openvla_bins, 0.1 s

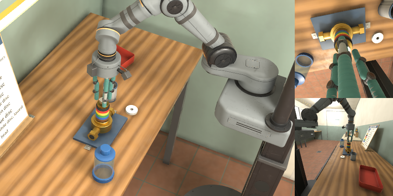R -162 2 1817, -11 74 66, -17 -67 72, 40. Camera 1394, 12 -74 -67

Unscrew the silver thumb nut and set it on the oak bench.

128 128 128 122 162 159 79
